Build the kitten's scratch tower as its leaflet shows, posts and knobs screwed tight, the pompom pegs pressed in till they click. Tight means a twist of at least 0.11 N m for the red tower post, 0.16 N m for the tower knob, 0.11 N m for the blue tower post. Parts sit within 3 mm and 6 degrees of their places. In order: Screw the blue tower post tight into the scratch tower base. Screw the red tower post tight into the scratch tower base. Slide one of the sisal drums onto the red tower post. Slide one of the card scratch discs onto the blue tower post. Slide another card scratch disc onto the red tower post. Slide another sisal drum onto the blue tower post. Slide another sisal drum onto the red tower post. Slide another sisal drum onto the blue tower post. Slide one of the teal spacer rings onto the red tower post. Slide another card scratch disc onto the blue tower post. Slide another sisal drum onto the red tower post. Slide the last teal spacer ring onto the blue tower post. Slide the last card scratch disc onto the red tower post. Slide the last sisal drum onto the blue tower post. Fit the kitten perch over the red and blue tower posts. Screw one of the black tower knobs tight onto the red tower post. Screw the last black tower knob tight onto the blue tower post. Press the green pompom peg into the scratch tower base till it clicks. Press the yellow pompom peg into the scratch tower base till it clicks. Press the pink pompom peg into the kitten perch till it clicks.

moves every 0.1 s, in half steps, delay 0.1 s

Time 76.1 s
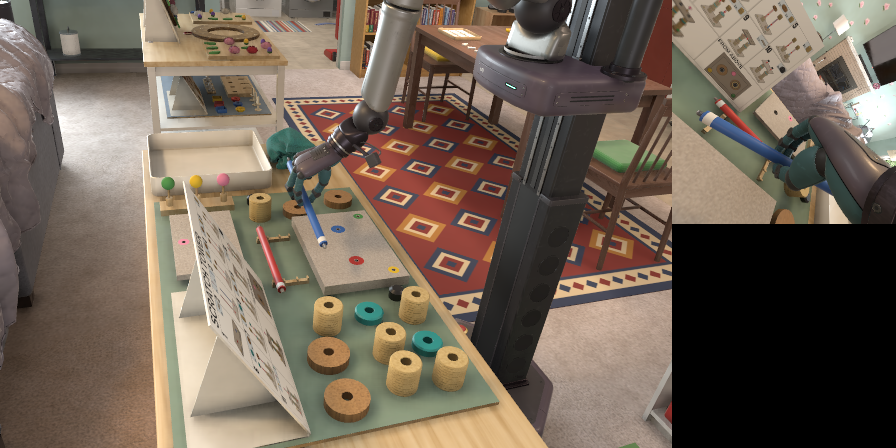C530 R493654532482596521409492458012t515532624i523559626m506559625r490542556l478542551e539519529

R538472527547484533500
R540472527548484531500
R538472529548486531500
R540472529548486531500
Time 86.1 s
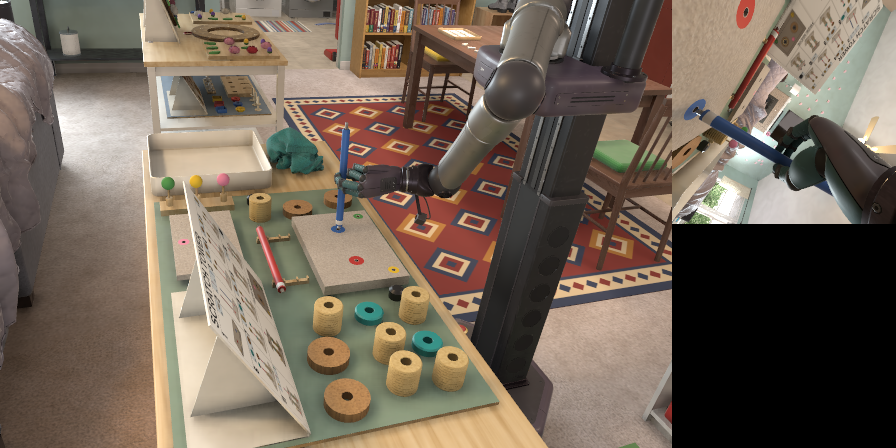C530 R514650551424508564436500424012t515532624i523559625m506560625r490543556l478542551e581572488

R499504502
hold
R501504502
R501504502
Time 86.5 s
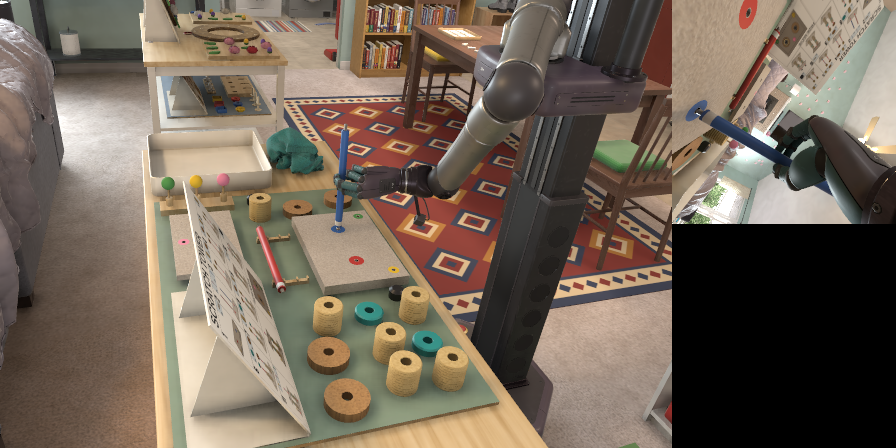C530 R514651551424508564436500423012t515532624i523559625m506560625r490543556l478542551e581572488

R501504502
R501504502
hold
R501502502
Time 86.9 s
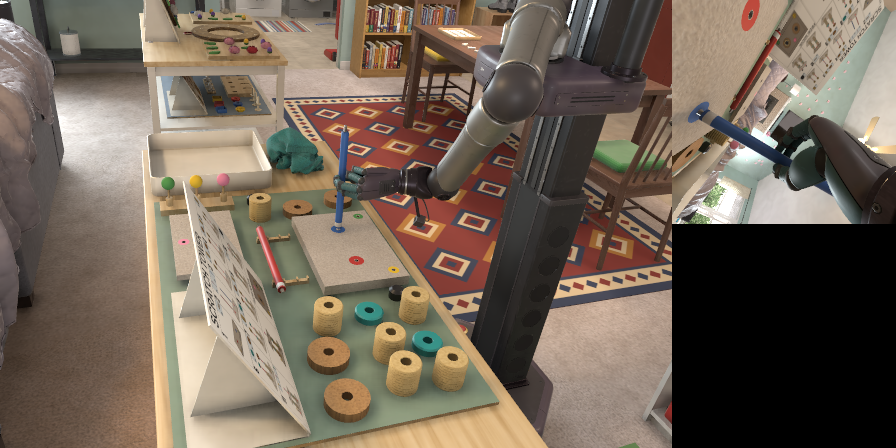C530 R514652551424508564436500423012t515532624i523559625m506560625r490543556l478542551e581573489

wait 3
Rt502514496i499493498m500494497
Rt501505499i500498499m500498499
Rt500499500i500501500m500501500
R501494502t500497500i500503500m500503500
R501472502t500496500i500505500m500505500
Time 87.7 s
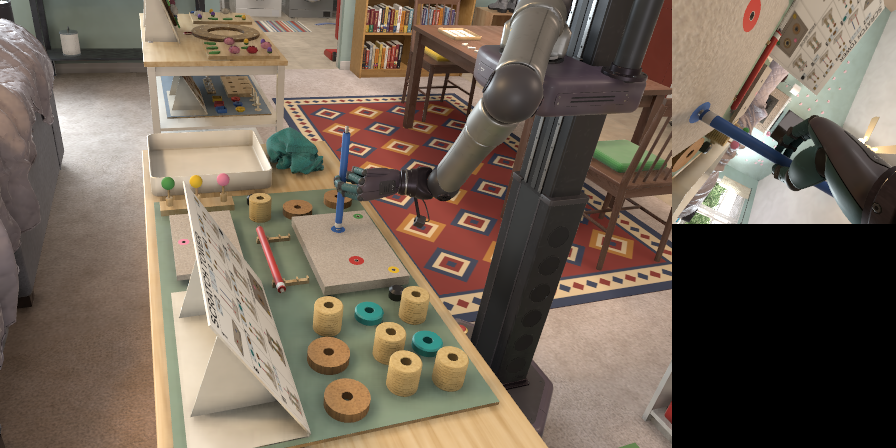C530 R514652551424508564436500423014t515530625i524559625m506559625r490543556l478542551e581573489

R501442502t500491499i500511500m500512500r500499502l500499504
R501408502t500493499m500510500r500498506l500499503
R501386502497500497500t500496500r500499504l501498506
R499382504486496482500r500499503l500500503
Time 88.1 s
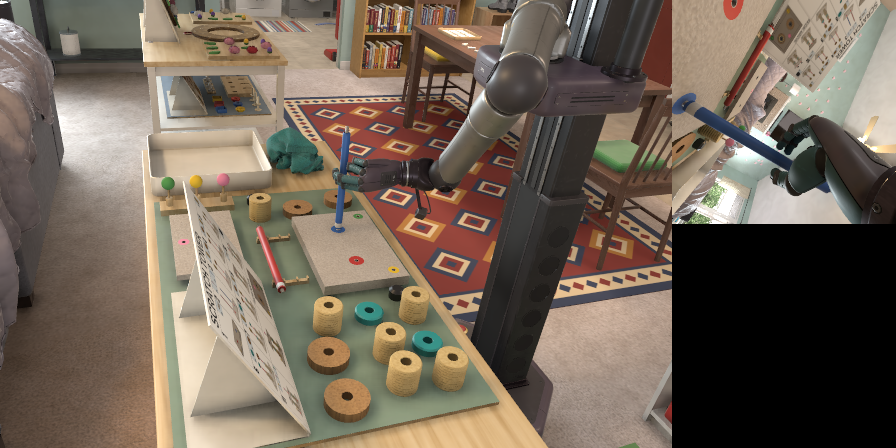C530 R514644551424509564436500423031t515523624i524569625m506570625r490542558l478541553e582567487

R498392506472494464500r500500502l500500503
R498410508462490448500l500500502e476338512
R499426510457490443500r500500502e455334538
R499436510456490441500r500500502e442328563
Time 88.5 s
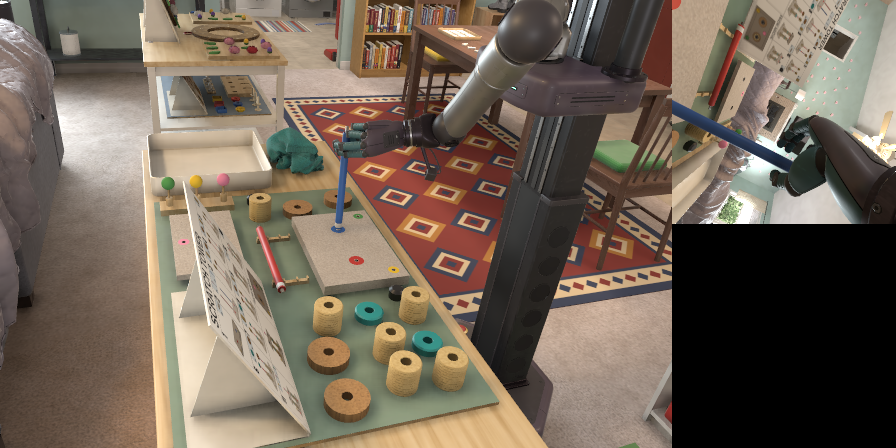C530 R513626550425529559439501421034t515522624i524571625m506572625r490541562l478540557e580543485

R499440510454490440500l501500501e429318595
R499444510456488439500r500500502
R499456512470474442500
R499468510483456448500l500499501
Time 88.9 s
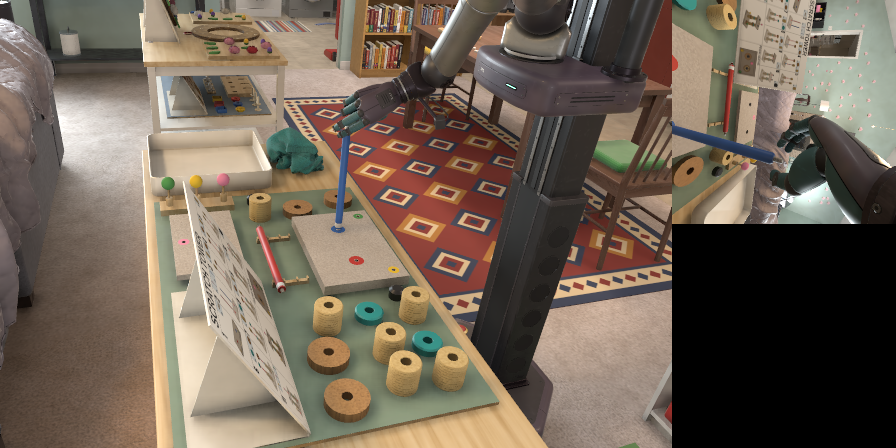C530 R514617551439567542444501417034t515522624i524571625m506572625r490541564l479540559e569513499

R497482510494438453500r500499501e452434595
R496488507500426454500e455466575
R496494507504418453500e455494552
R496496507506414454500e455514538
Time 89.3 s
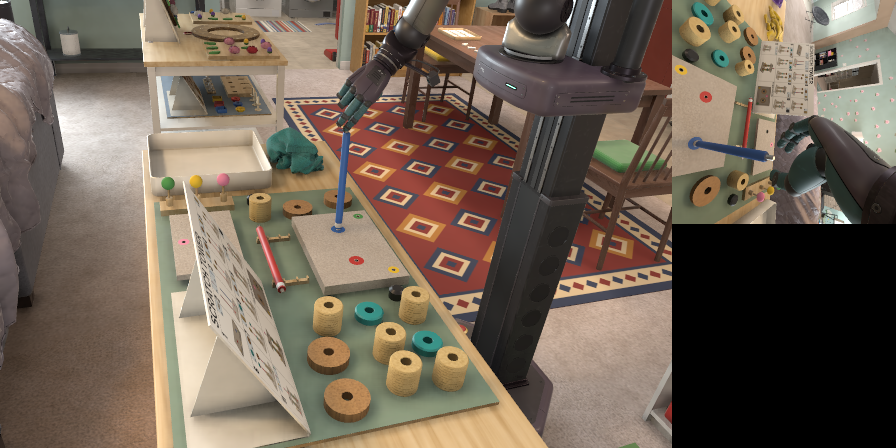C530 R514614551453586520472508404034t515522624i524571625m506572625r490540566l479539560e561498516

R495496509506412454500e453532523
R494498509506412454500
R495498505506412454500
R493500502507412452500t500501500
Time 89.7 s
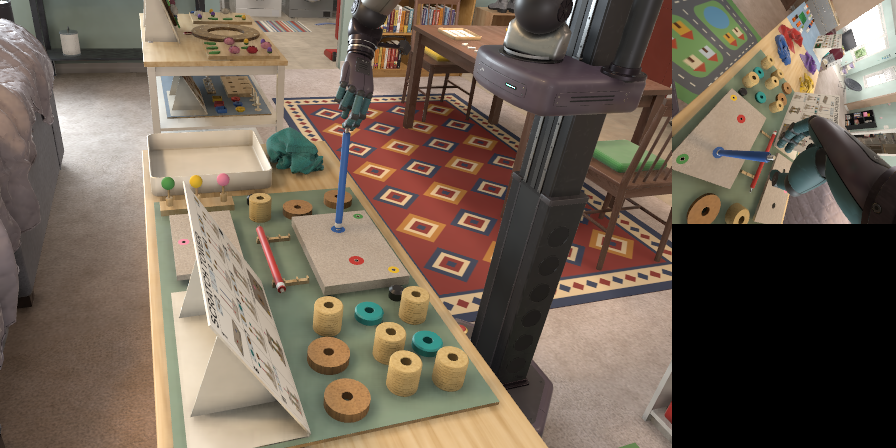C530 R514613552471596504525512404034t515522624i524571625m506572625r490540566l479539560e554501522

R496502501507412458500t500505500i500496500m500496500
R496504501507410467500
R498508501506408479500m500496500
R500510500503406488500t500504499m500499500
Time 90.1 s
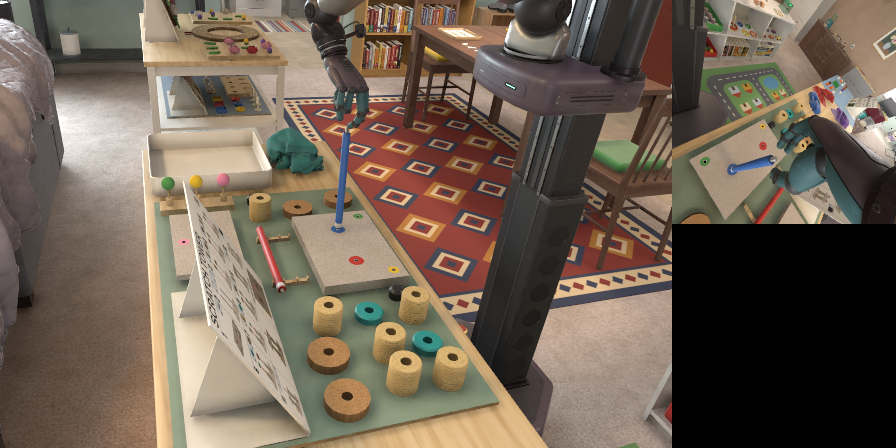C530 R513614552495600500571503430028t515526624i524568625m506569625r490540566l479539560e547511522

R502514501501406496500t499500500
R502514501501406498500t500505499i500498500m500498500r500500499l500500499
R502520501500412500500t501510498i499495499m500495499r500500497l501500497e525526455
R500528500500422500500t500498500i500500501m500499500r499500500l501500500
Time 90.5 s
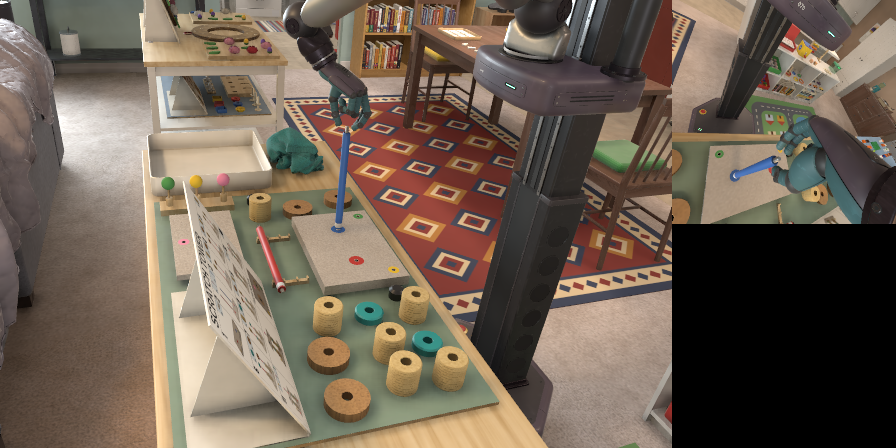C530 R514616552500600500598500479024t515528624i524567625m506567625r490540566l479539560e548516517

R502538501500440500500t500495501i500501501l500500501
R501546502500456500500t499495502i501501501m500501501r500500502
R501540502500472500500t500502501i500494500m500496501
Rt500505500
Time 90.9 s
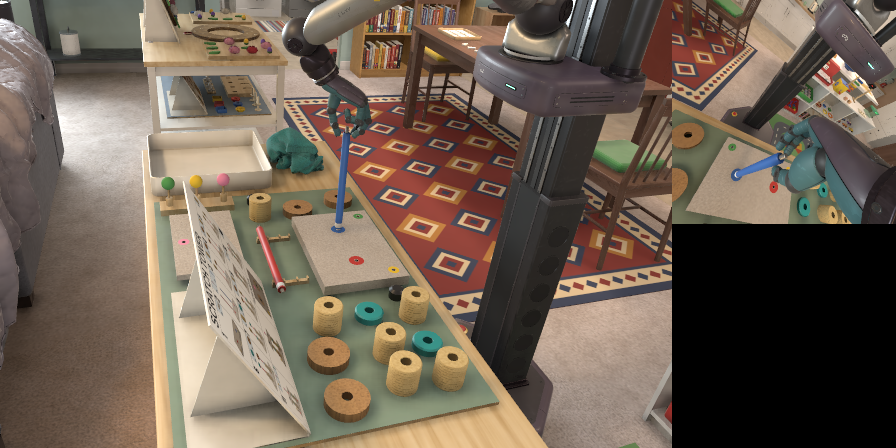C530 R513622552500600500598500519023t515528624i524566626m506566625r490540566l478539559e551520511

R501508502t500506500i500493500m500495500
Rt500502499i500498499m500499499
Rt500504499i500497499m500498499r500500499l501500499
Rt501509497i499495498m500496498r500500497l501500498
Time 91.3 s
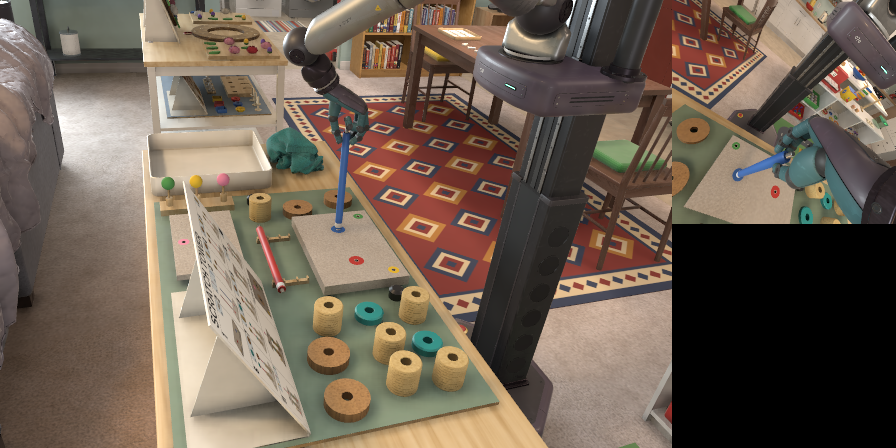C530 R514625552500600500597500525013t515533624i524560626m506561625r490540566l478539560e551522510

Rt501512496i499494498m500495498l501500497
Ri499494498m500495498r500500497
Ri499493498m500494498r500500497l501500497
Rr500500497
Rt501508498i499494498m500496498r500500497l500501498
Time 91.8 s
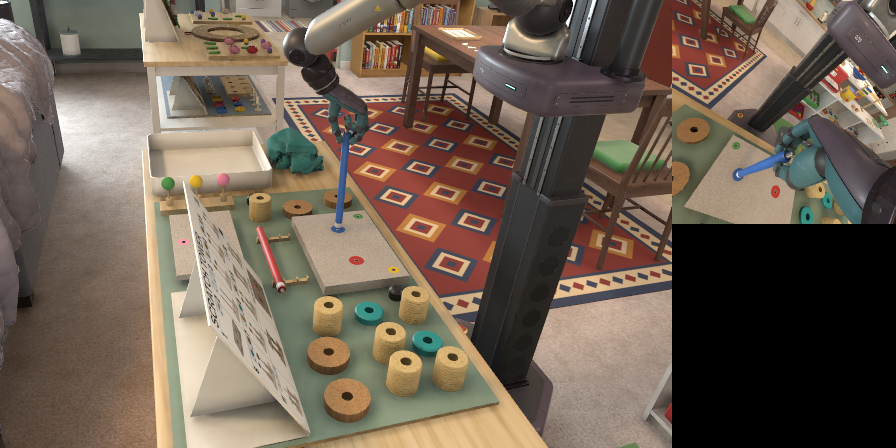C530 R513625552500600500597500525010t515535624i524560625m506560625r490540562l479539556e551523510

Rr500500497l500500498
Rm500496499l500500498
Ri499495499r500501498l500501498
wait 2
R501498502500508500500r499501499l500501499
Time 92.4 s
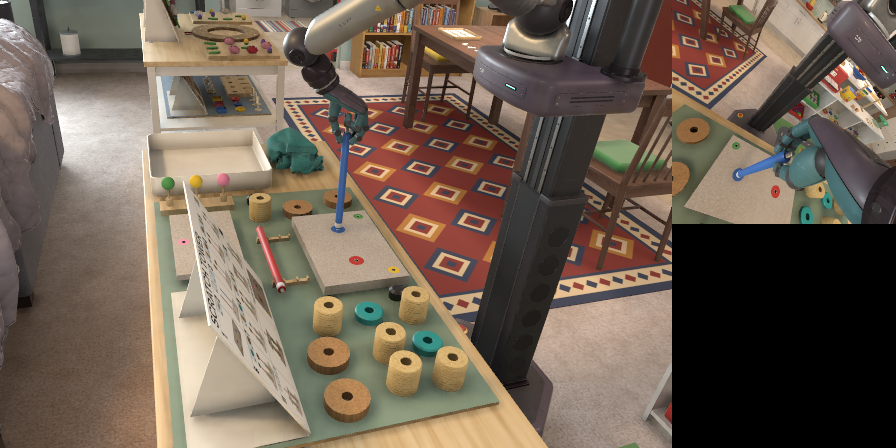C530 R513625552500600500597500525010t515534624i524559626m506560625r491540558l479540552e551523510

R501500502500548500500
R501500504500592500500
R501500504500628500500i498495498r500501499l500501499
R503500505499640502500
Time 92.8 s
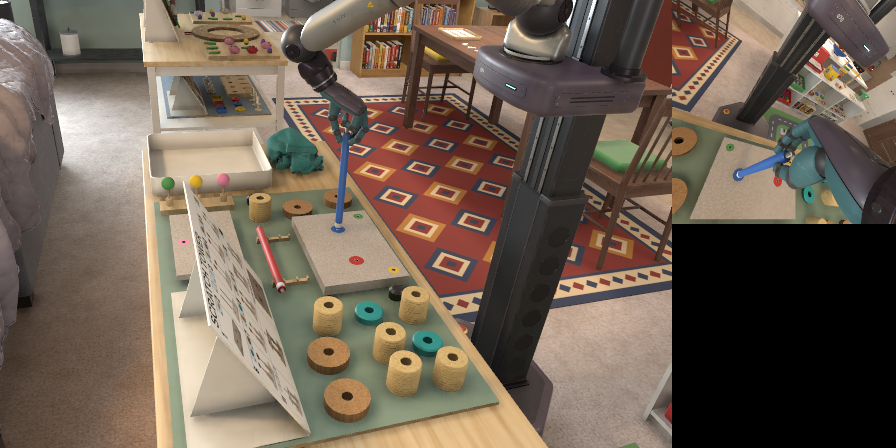C530 R513625552500600500600500493010t515534624i525559626m507560625r490541557l478541552e548523513

R503500503499644502500t502510497i498494498m499495498r500502499
R503498503498644501500t502512496m499494497
R503498503498644501500i499493497
R503498503498644501500t502510497i499494498m500496498
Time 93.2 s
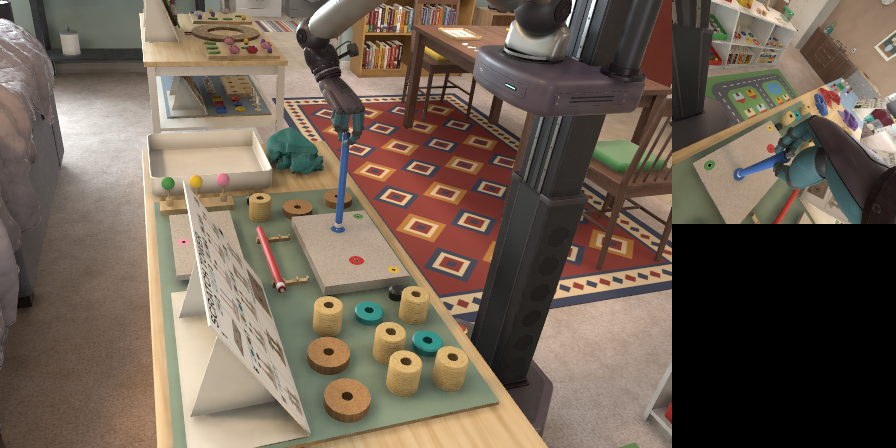C530 R514625552500600501560501420010t515534624i524559626m506560625r490543556l478542551e542519523

R503498503500644500500t502512496m500495498e512456516
R504498501500644500500i498493498
R502498501500644500500
R502498501499644502500e544452476
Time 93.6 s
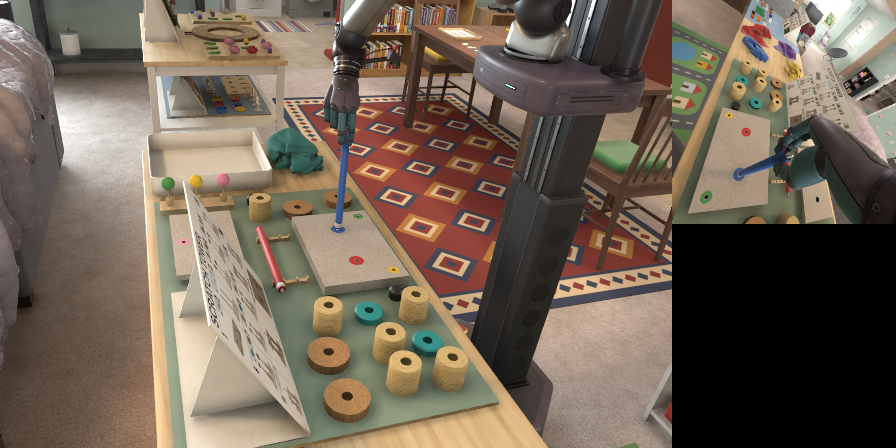C530 R514625552501600500479501402010t515535624i524559625m506559625r490543556l478542551e544511527

R502498501499644502500
R502498501501642502500
R502498501501642502500e580464432
R502498501502642501500
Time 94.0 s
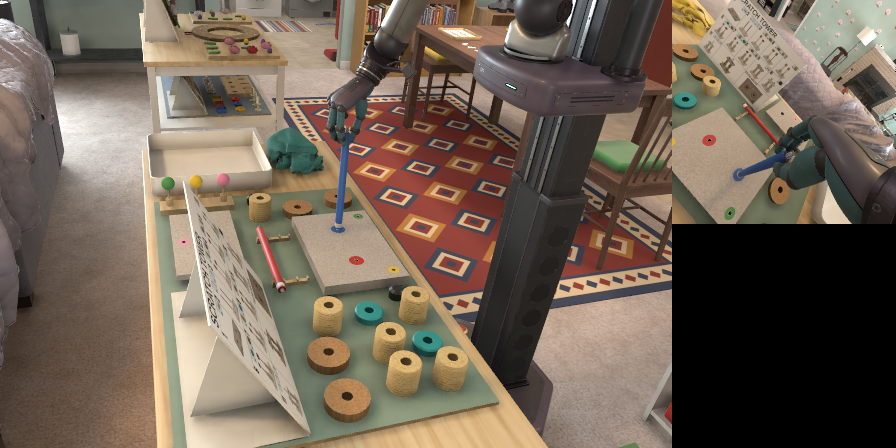C530 R514625552500600500412500452010t515534624i524559625m506559625r490543556l478542551e552503522

R502498501502644501500e600488411
R500498500502644501500
R500498500501644502500
R500498500501644502500
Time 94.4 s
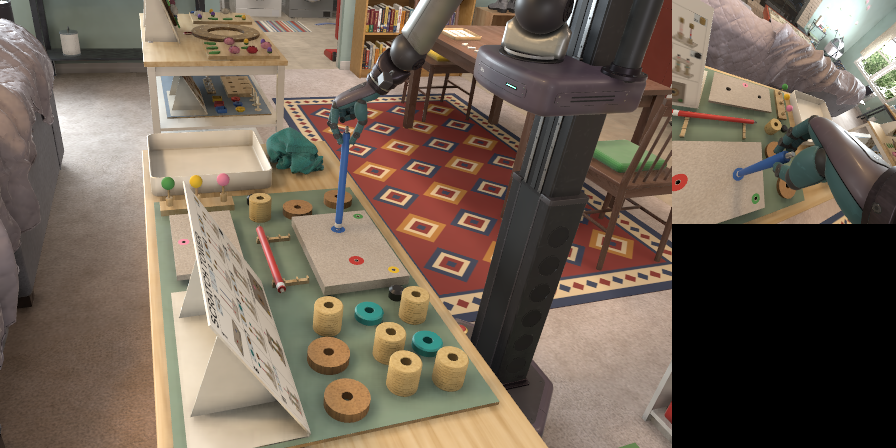C530 R514625552501600500406501535010t515534624i524559625m506559624r490543556l478542551e567499509

R500500500500644500500e562564423
R498500499500644500500t502514496m500497499
R498500499501644498500e490572466
R498500499502642499500
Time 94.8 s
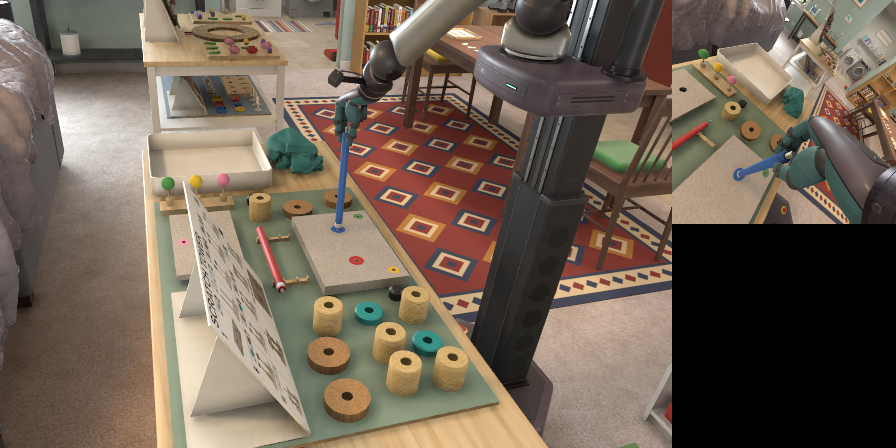C530 R514625552500600499465501594010t515534624i524559625m506558624r490543556l478542551e579508496

R498500501501642498500
R497500503501642498500
R497500503501644498500
R497500503501644498500
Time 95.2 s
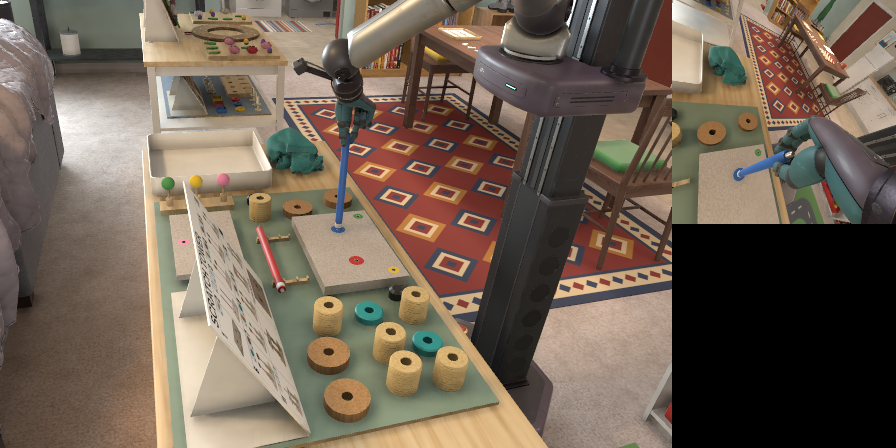C530 R514625551499600500548500588010t515535624i524559626m506559625r490543556l478542551e570519496

R498500506498642499500
R498500506498634499500
R498500506498596499500
Rt501509497i499494498m500497499
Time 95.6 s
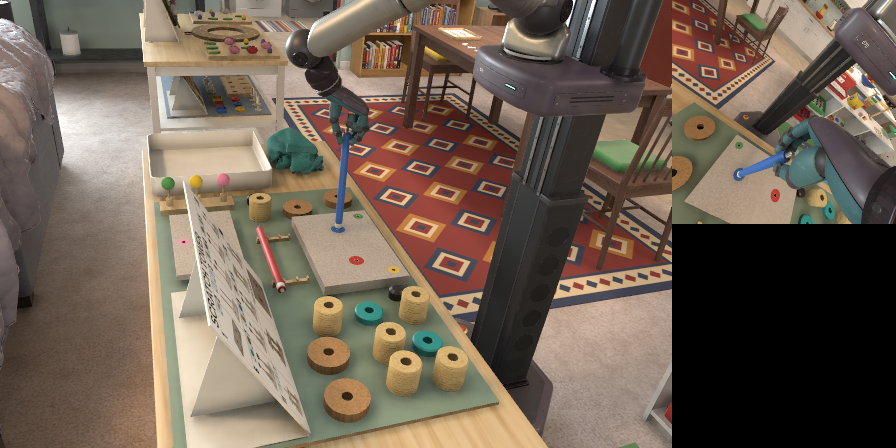C530 R514625552500600501597500524010t515535624i524559626m506559625r490543556l478542551e554524507

R501500504498516499500t500503499i500498499m500499499
R501500502t500499500i500501500m500501500
Rt501497500i500503500m500503500
R499500502500492500500t501495500i500505500m500505500
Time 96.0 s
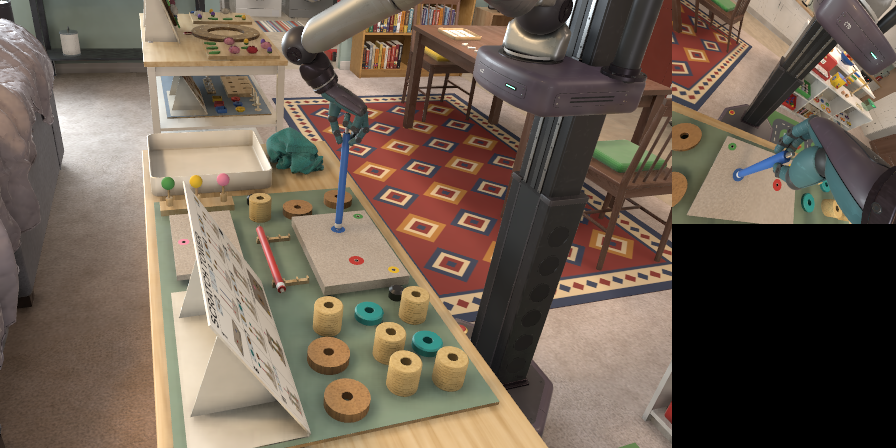C530 R514625552500600500599500511012t515533624i524561626m506560625r490543556l478542551e550524511

R501500502500452500500t500493500i500508500m500508500r500498504l500498504
R501498502499406502500t500495500i500506500m500505500r500499504l500499503
R504498501499370502500i500503500r500498507l501498506e579488430
R502496499500358500500r500500504l500500503
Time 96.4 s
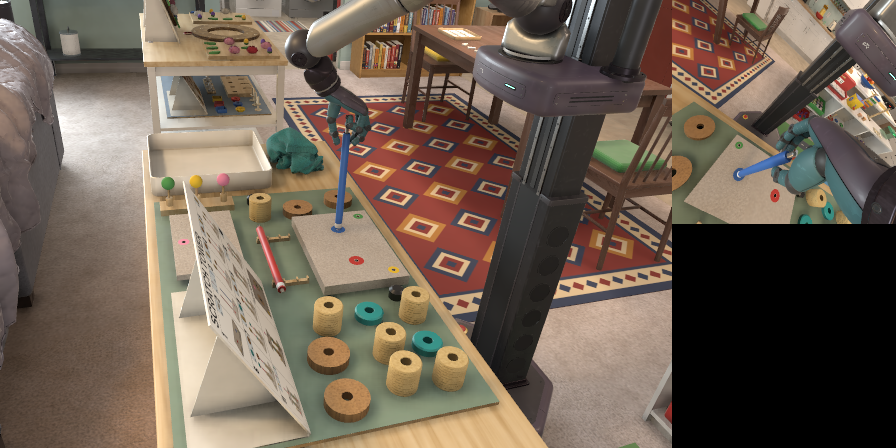C530 R513625552500600499591500542026t515527624i524568626m506567625r490542559l478541554e553524507

R502498499502354501500i500499500r500500504l500500503
R502498501502354501500r500500502l500500502
R503498503502354501500r500500502
R503498503502354501500
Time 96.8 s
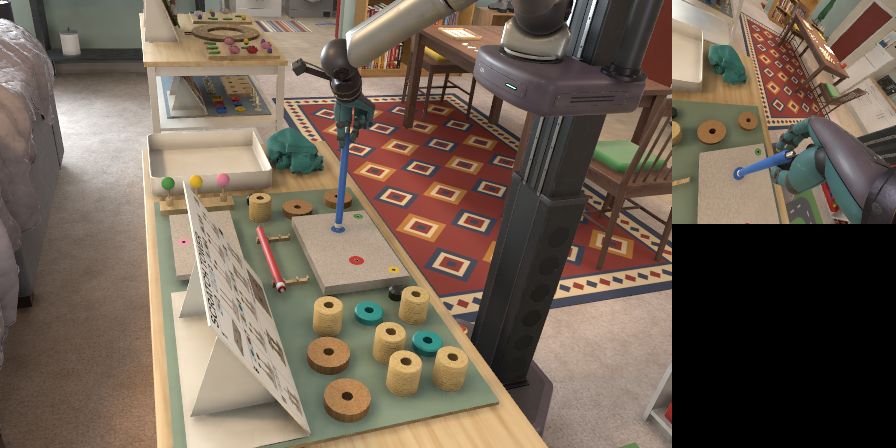C530 R514625551500600499528501596026t515526624i524567626m506567625r490541564l478540558e569519496

R503496503502354501500r500499501l501500501
R503498503502354501500r500499501
R503498503501356502500l500499501
R503498503499356502500r500500501l500499501
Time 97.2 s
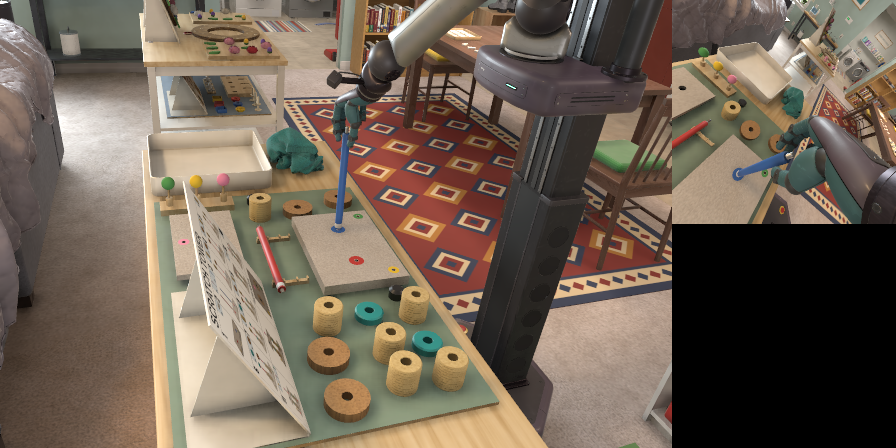C530 R514625552501600500446500584026t515526624i524567626m506567625r490540565l479540559e579508496

R503498503499356502500e421450587
R503498503498354501500e404470595
R506498502498354501500
R506498500496354499500e400506593
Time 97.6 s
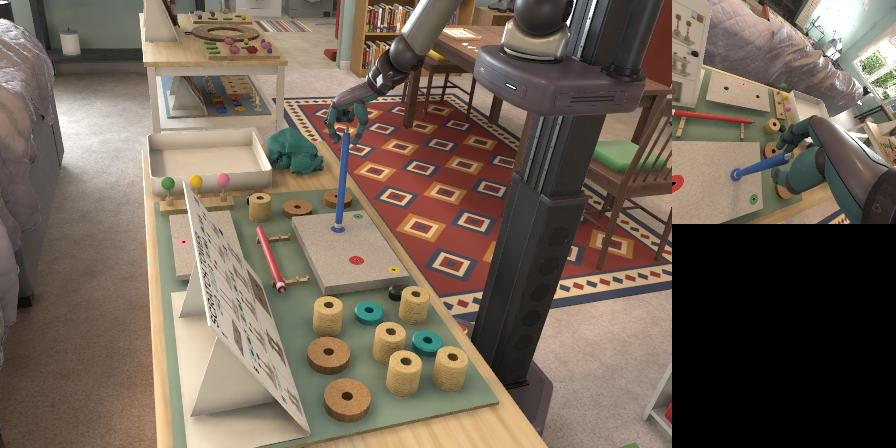C530 R514625552500600502401500514026t515526624i524567626m506567625r490540566l479539560e568500509

R506498502496354499500
R505498503496354499500e416532575
R505500505496356499500
R504500507498356499500
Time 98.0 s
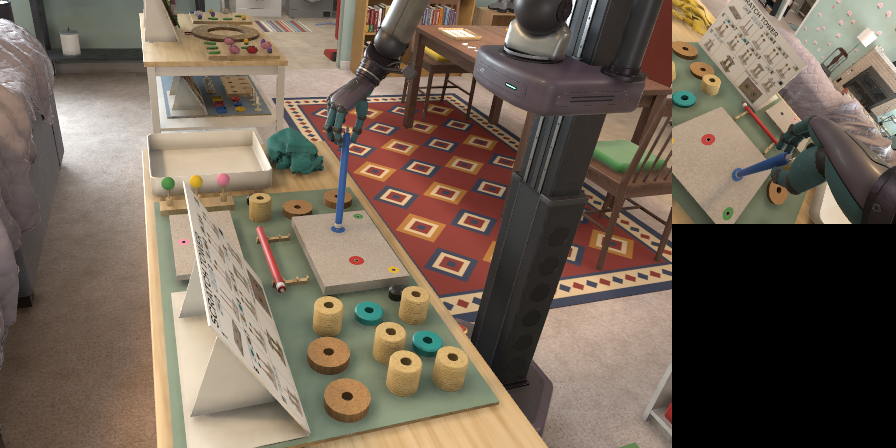C530 R514625551499600501425500434026t515526624i524567626m506567625r490540566l479539560e552502523

R504500507499356498500e452552526
R502498507499354498500
R503498505499354498500
R501498504501356498500
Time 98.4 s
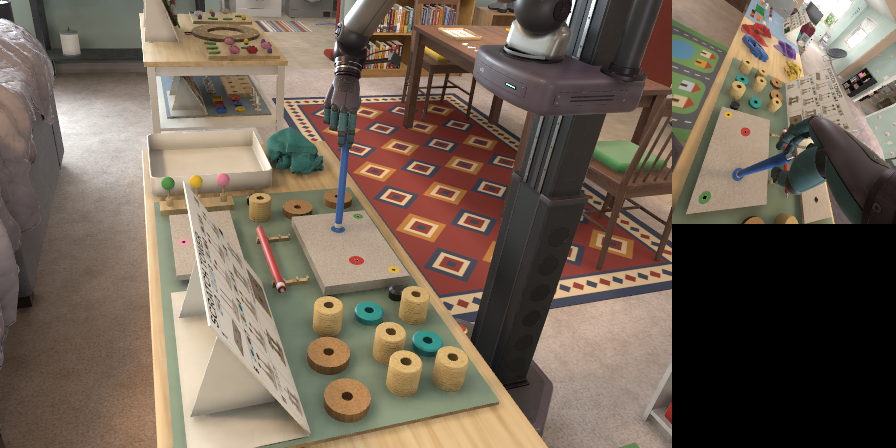C530 R514625552499600500500500400026t515526624i524567626m506567625r490540566l479539560e544509528

R501500504501356498500
R499500502501356498500
R499500502501356498500
R499498502501356498500e527534437
